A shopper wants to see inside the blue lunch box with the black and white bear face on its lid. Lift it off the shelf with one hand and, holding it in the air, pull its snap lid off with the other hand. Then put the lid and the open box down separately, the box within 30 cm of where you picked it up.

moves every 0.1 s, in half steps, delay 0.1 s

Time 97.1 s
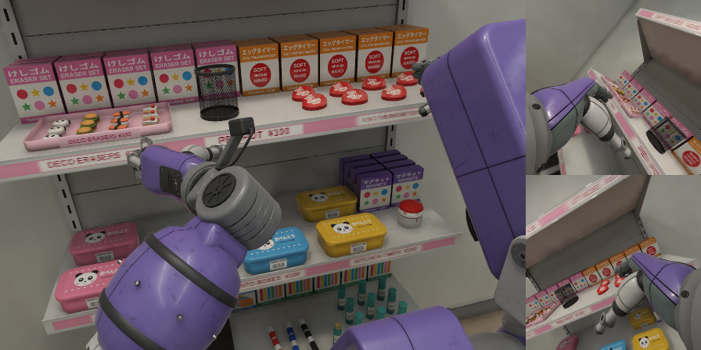C527 R566543413411534531520468593096t515488623i521606624m504606625r487607622e657579405 L470555392503518598599509495096t515512623i521394624m504394625r487393622e454597301

hold
Lt500501499i500498499
Lt500508497i500491496m500495498r500498499
Lt499515492i500485491m500486492r500491495
Lt501520487i500479486m500484489r500485490
Lt500517486i500483486m500485488r500483488
Lm500491492
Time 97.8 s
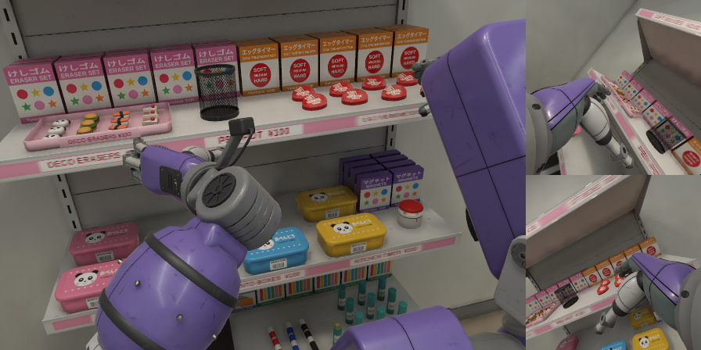C527 R566543413411534531520468593096t515488623i521606624m504606625r487607622e657579405 L470555392503518598599509495096t515526616i521381617m504382619r487385617e454597301

Li500495495m500492493r500492494
Lr500494495
Li500501500m500499499r500498498
L500512506498506499500t500496504i500505504m500504504r500505504
L496532516493516495500t500496505m500504504r500505504
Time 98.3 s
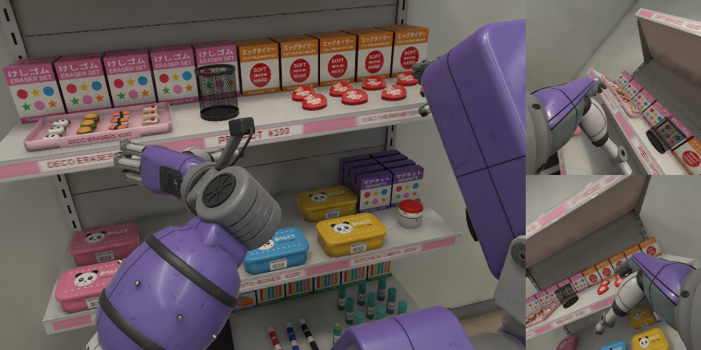C527 R566543413411534531520468593096t515488623i521606624m504606625r487607622e657579405 L470555392503518598599509495096t515536606i521371607m504371608r487371606e454597301

L492554529490526494500t500496504m500504504r500505504
L492570540488534493500t500496503i500503503m500503503
L495582548486540492500t500498501i500499500m501500500
L497588553486544492500t500489506i500507503m500504501
L501594561488548493500t500500501i500502502m500501501
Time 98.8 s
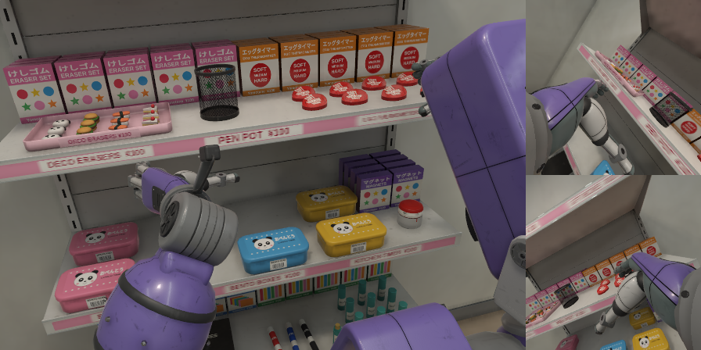C527 R566543413411534531520468593096t515488623i521606624m504606625r487607622e657579405 L470571400530526592595501469096t515530612i521376612m504376614r487377611e456621311

L503598566490548494500t500495503i500505503m500503502
L509594567493546495500t501484507i500511505m500506502
L515592569495546496500t500499501i500501501m500501501
L516586570499546497500t500506497i500495498m500498500
L519584573501544498500m500496499
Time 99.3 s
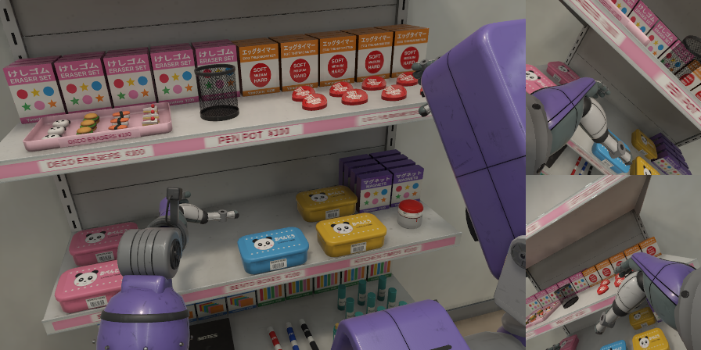C527 R566543413411534531520468593096t515488623i521606624m504606625r487607622e657579405 L473597417568530567571492430096t515517619i521386617m504382616r487377611e463637317

L524582577503542499500t500507496
L530580580506542500500
L532570574508538501500
L531560565508532501500
L527544550508524501500
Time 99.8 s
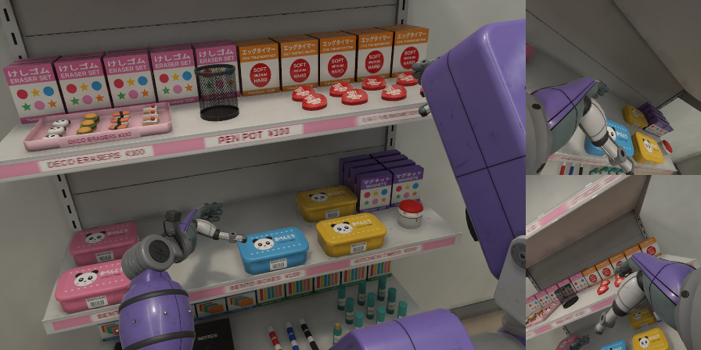C527 R566543413411534531520468593096t515488623i521606624m504606625r487607622e657579405 L480617435589527538540494409096t515529613i521378614m504378615r487377611e470643336

L521532537506518500500
L512518522504510502500
hold
hold
L498500499
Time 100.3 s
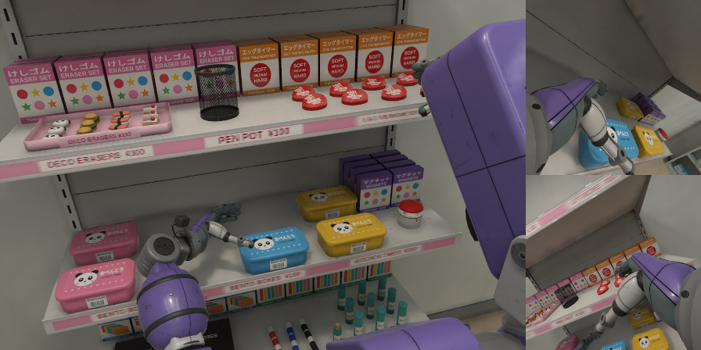C527 R566543413411534531520468593096t515488623i521606624m504606625r487607622e657579405 L486626445594526522523500403096t515529613i521378614m504378615r487377611e476642347

L500500500500500500500
L504510502501500498500
L510526502502500496500
L514546502502500494500
L514560502502500494500
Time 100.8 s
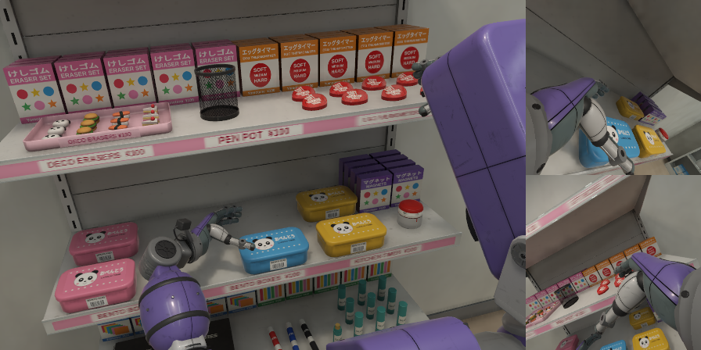C527 R566543413411534531520468593096t515488623i521606624m504606625r487607622e657579405 L487629445594524523523500403096t515529613i521378614m504378615r487377611e477644347

L512558503500498496500
L508548501
L504536500501500498500
L502522501
L500508500
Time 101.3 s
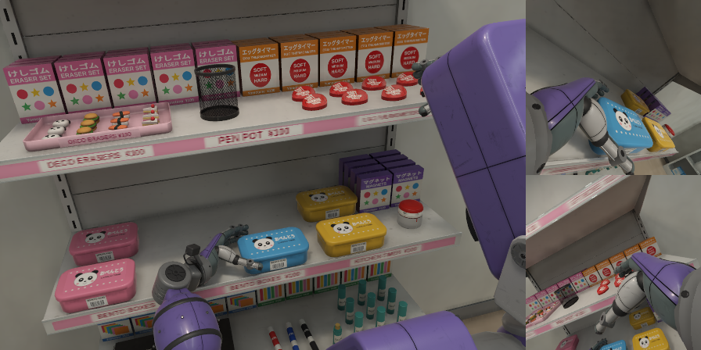C527 R566543413411534531520468593096t515488623i521606624m504606625r487607622e657579405 L490643445595521523524500403096t515529613i521378614m504378615r487377611e481650345

L498504499
hold
hold
Lt498500500i500501501m500501502r500501502
Lt483496501i504488492m500513508r500513508
Lt481484506i506481485m500519507r499523508
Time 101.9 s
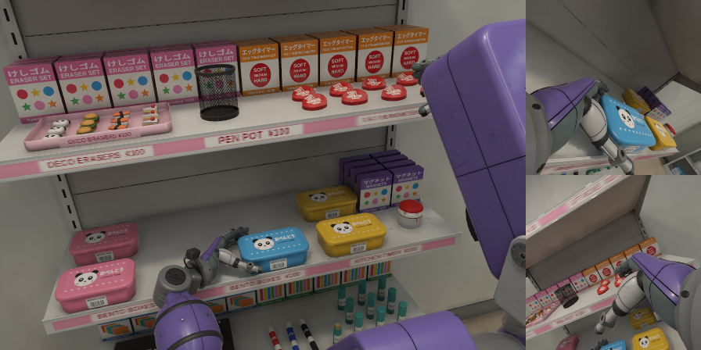C527 R566543413411534531520468593096t515488623i521606624m504606625r487607622e657579405 L490644445595521523524500403096t515529613i521378614m504378615r487377611e482651345

Lt487473509i505481484m499520506r498524507
Lt498470508m499520504r499524504
Lt504464506m499518504r500521502
Lt501469503m500517503r501522501
Lt494468500m500520501r500524499
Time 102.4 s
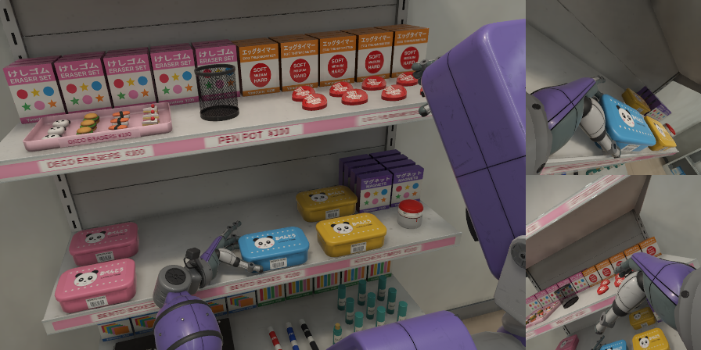C527 R566543413411534531520468593096t515488623i521606624m504606625r487607622e657579405 L490644445595521523524500403096t500505622i527357597m503402625r486403621e482651345

Lt492469500
Lr501524499
Lt497467501m501517499
Lt498467501
hold
R497504501500498500500 L502500501
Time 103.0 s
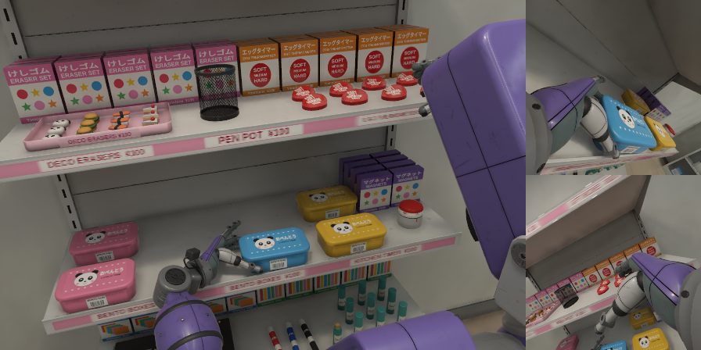C527 R566543413411534531520468593096t515488623i521606624m504606625r487607622e657579405 L490644445595520524524501403096t497506621i527357597m503404626r485405621e482651345

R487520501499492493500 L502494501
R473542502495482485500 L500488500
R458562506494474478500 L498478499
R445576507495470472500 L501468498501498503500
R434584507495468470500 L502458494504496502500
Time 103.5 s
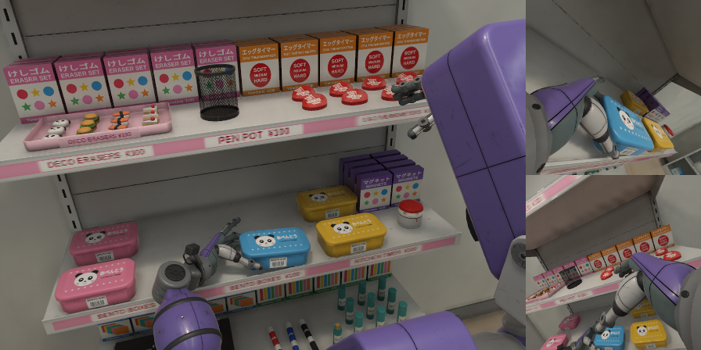C527 R559554413413547516501469595096t515488623i521606624m504606625r487607622e657583406 L490640445595521524524500403096t496506621i527357597m502405626r484406621e481650345

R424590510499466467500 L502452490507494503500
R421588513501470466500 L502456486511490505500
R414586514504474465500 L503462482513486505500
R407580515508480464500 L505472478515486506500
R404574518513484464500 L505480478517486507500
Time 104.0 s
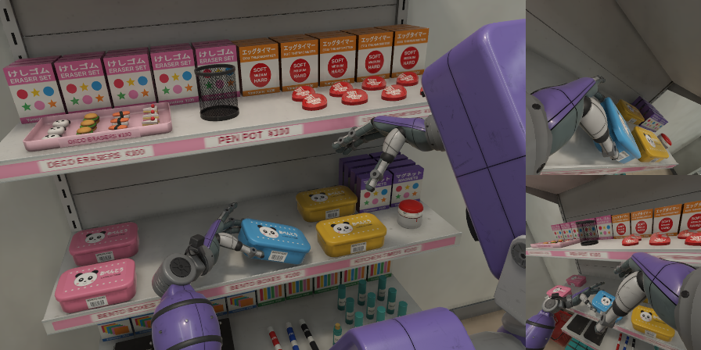C527 R538579416431572494466475591096t515488623i521606624m504606625r487607622e644591412 L491629442591522534533510406096t496506621i527357597m503405626r484406621e479651340

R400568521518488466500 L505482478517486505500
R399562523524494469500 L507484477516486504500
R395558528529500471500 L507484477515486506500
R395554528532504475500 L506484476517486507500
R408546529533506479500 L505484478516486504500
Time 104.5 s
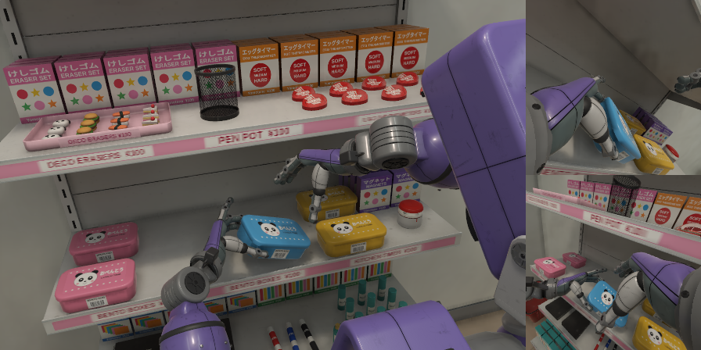C527 R511598423457590506451471582096t515488623i521606624m504606625r487607622e618588413 L492625437584522550544526414096t495507621i527357597m503405626r484406621e482657331

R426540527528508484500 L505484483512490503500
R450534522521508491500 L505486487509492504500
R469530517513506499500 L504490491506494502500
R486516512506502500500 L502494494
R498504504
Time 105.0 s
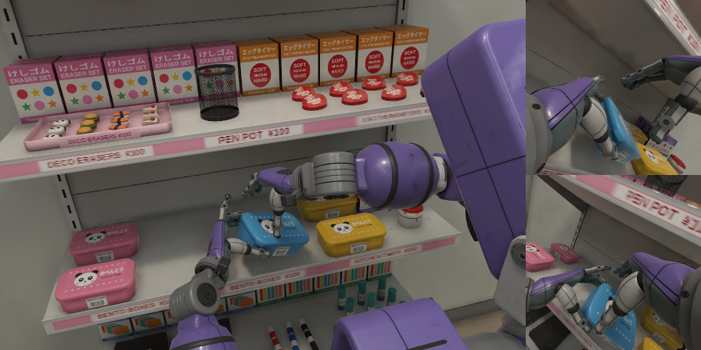C527 R496608429468591525451461578096t515488623i521606624m504606625r487607622e599587409 L493621433578520559550535421096t495507621i527357597m503405626r484406621e485661325

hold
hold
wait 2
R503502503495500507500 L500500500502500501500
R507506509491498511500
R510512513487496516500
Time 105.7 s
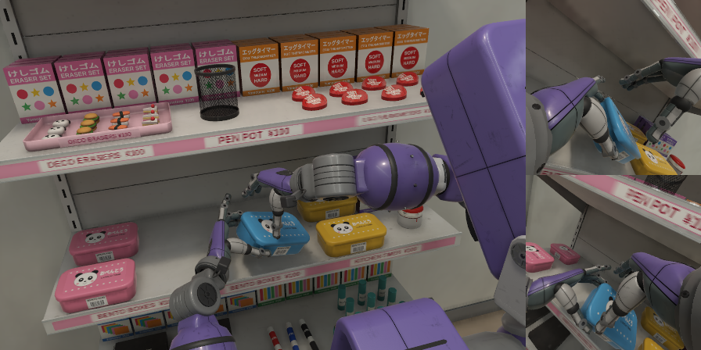C527 R497608430466591524452461578096t515488623i521606624m504606625r487607622e599588409 L493621433579520559550535421096t495507621i527357597m503405626r484406621e485661325

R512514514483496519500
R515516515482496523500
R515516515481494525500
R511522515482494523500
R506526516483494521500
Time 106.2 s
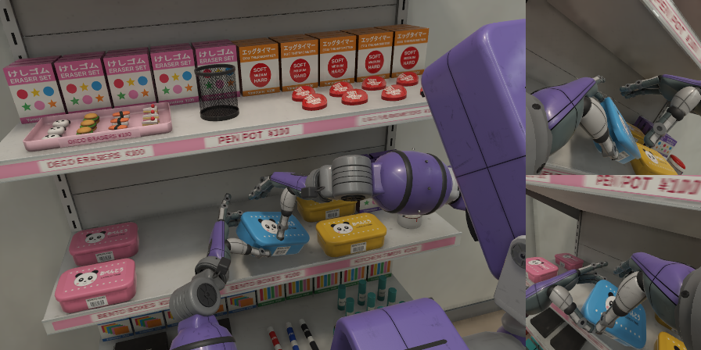C527 R499612433448585509455464582096t515488623i521606624m504606625r487607622e609598413 L493621433578520559550536421096t495507621i527357597m503405626r484406621e485661325

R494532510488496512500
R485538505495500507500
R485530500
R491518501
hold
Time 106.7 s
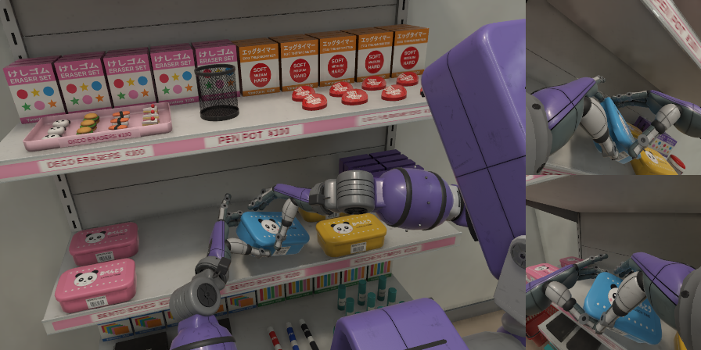C527 R497620435439579500457467584096t515488623i521606624m504606625r487607622e611607413 L493621433579520559550536421096t495507621i527357597m503405626r484406621e485661325

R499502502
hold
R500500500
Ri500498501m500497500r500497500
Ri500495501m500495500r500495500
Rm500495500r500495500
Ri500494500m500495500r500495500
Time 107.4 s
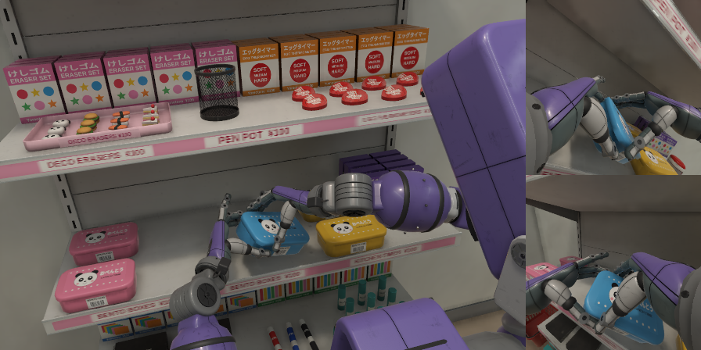C527 R497621435439579500457467584096t515487623i521603625m504604625r488604622e611607413 L493621433578520559550536421096t495506621i527357597m503405626r484406621e485661325

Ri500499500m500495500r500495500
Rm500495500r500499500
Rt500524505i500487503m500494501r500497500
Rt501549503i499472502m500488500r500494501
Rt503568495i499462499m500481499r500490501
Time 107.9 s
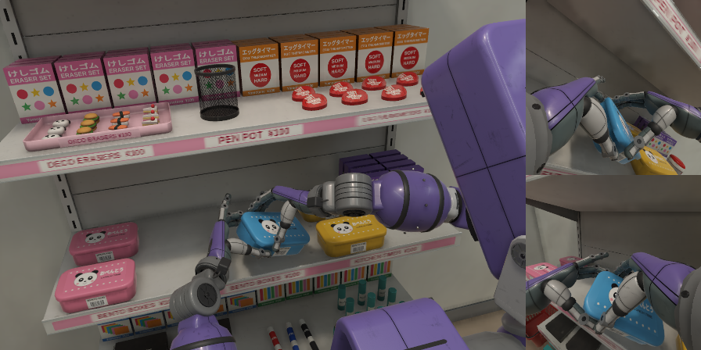C527 R497621435439579500457467584095t515489623i521599626m504600625r487600621e611607413 L493621433579520559550536421096t495507620i527357597m503406626r484406621e485661325

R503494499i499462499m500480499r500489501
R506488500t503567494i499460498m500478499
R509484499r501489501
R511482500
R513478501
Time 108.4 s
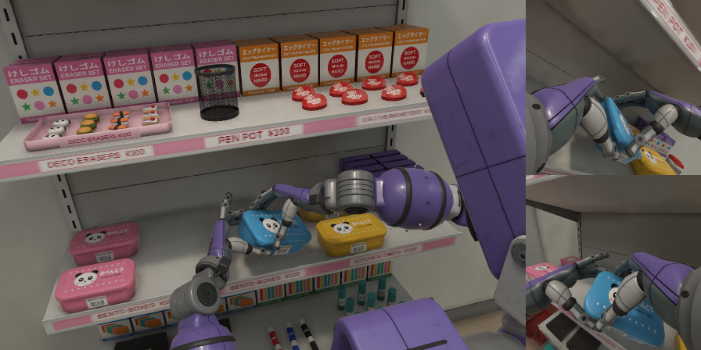C527 R498619435440580500457467584093t516491624i521598626m503599625r487599621e612606413 L493620433579519558550536421096t496507621i527357597m504406626r485407621e485661325

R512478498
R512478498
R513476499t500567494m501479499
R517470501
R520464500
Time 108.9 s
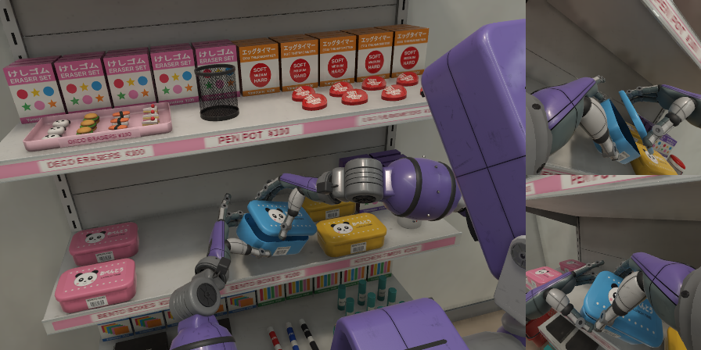C527 R502612435439579500457467584093t516490624i520598626m503599625r487599622e615603414 L493621433579519559550536421096t496507620i527357597m503406626r484407621e485661325

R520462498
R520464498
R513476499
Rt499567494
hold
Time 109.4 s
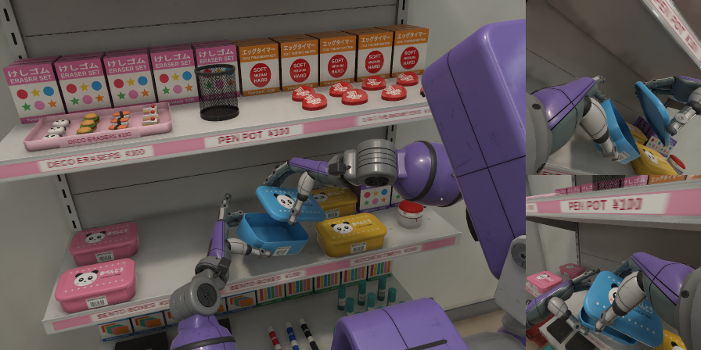C527 R506604434439579500457467584093t516490624i520598626m503599625r487599622e618598414 L493621433579519559550536421096t496507620i527357597m503406626r484407621e485661325

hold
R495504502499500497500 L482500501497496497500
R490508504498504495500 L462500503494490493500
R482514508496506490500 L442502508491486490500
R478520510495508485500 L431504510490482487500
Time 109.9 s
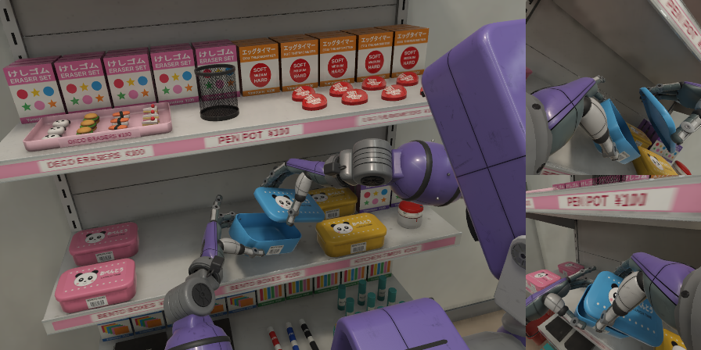C527 R505606435442581500458469585093t515490624i520598626m504599625r487599622e617598414 L487621434576519562555532423096t496507620i527357597m503406626r484407621e484660325

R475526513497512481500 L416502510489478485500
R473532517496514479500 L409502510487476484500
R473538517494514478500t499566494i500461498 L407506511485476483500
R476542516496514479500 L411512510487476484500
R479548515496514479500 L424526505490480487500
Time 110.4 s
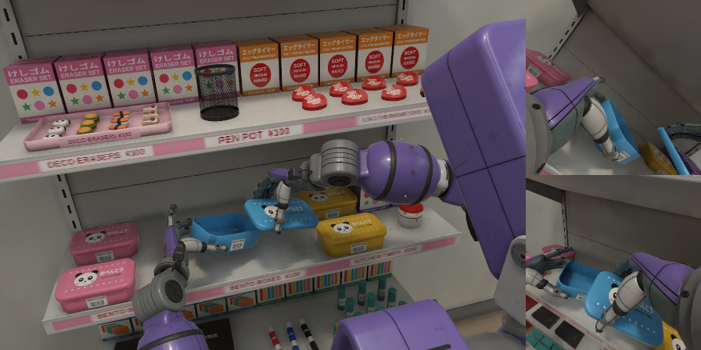C527 R498615439458591501463481591093t515490624i521598626m504599625r487599622e604594411 L463622437565516574573513433096t496507621i527357597m503406626r484407621e479656326

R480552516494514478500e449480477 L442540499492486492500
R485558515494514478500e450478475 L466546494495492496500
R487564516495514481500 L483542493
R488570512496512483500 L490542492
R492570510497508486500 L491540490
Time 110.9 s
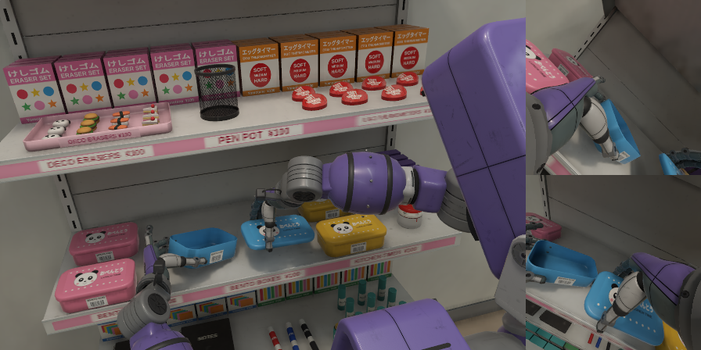C527 R495631443476597500473493596093t514490624i521598626m504599625r488599621e589592405 L452633437559516579579506440096t496507621i527357597m503406626r484407621e479656325

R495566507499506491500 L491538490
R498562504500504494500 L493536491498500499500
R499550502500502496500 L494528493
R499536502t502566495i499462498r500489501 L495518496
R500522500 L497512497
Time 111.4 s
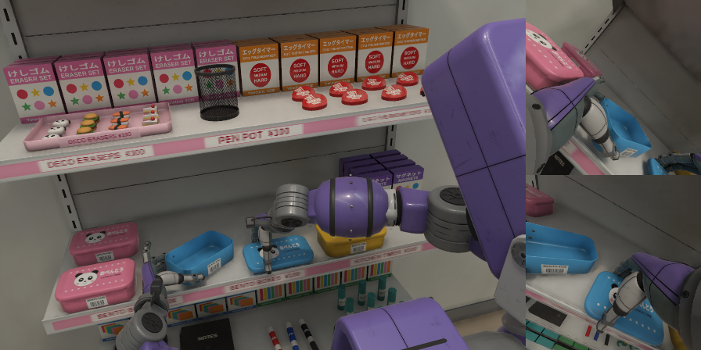C527 R494647445484599500476496597093t514490624i521598626m504599625r488599621e582599401 L449642434559516579580505440096t496507621i527357597m503406626r484407621e481658323

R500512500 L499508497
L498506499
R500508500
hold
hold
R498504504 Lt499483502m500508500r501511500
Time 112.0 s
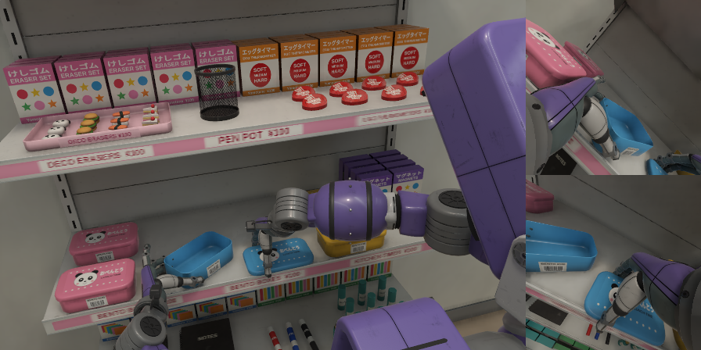C527 R494649445484599499476497597093t514490624i521598626m504599625r487599621e581600401 L449643434559516579580505440096t497507621i527357597m503405626r484407621e482659323

R498502510501500503500 L500504500t499500500m500501500r500501500
R496502514 Lt500501500i500499499m500499500r500499500
R498504514501500503500 Lt499501499i500498498m500499500r500498500
R498506510501500503500 L500502500t499501498i500498496m500498500r500498500
R500506506t503566495 Lt500503498m500497500r500497500
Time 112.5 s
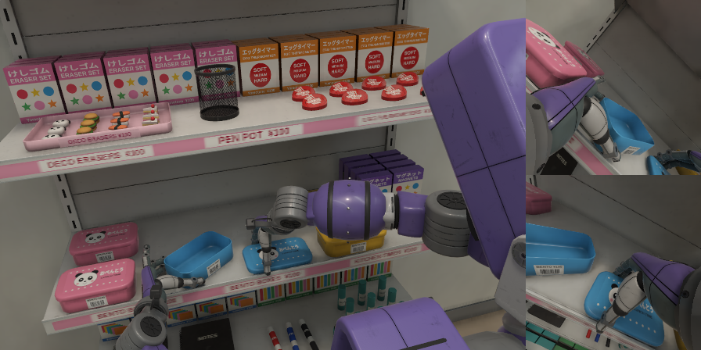C527 R493649447482598499476497597093t514490624i521597626m504598625r487599621e581601400 L449643434559516579580505440096t497510620i527355596m503403626r484404621e482659323

R498506504 L499500502t507511497i497505505m500486498r501491500
L499500502t509512497i496510509m500482494r502485497
Lt513511497i496512510m501482492r503482494
Lt510506498i497510508r502486493
R499506502t501551501i499472500m501485499r500492501 L500498500t509503499i498508506r501491495
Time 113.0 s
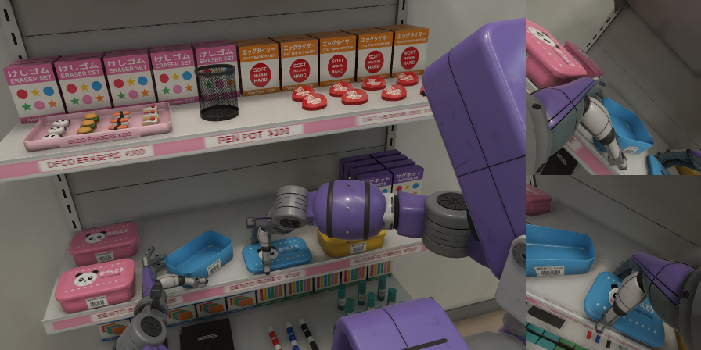C527 R493649447482598499476497597093t515489623i521597626m504598626r487598622e580601400 L449643434559517579579505440096t508522616i523366604m504384620r486387618e482659323

Rt500517503i500491501m500495500r500497500 L498490499i499507506
R499508502t500499500i500501500m500501500r500501500 L495478496t502501499i500506505
Ri500502500m500502500r500502500 L491462490i500505505
Ri500503500m500503500r500503500 L490450483i500505504r501500500
Ri500502500m500503500r500503500 L491442470i500505504
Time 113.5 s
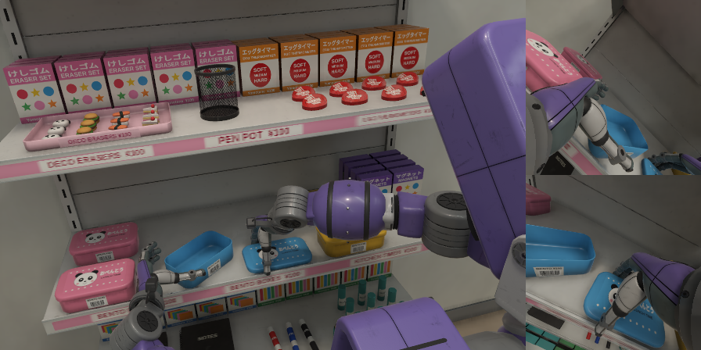C527 R493649448482598499476497597096t515486622i521599625m504599625r487600621e580601400 L448637432559517579580505440096t515525616i521375612m504381618r487381614e480657322

R500504500i500502500m500503500r500503500 L493434456t501500500i500505504
R500492500502500501500t500503501m500503500 L498440443
R501476498 L504450432e496498453
R503454493504500502500 L512462425i500501500
R508440482507500503500i500503499m500503500r500504500 L516472420
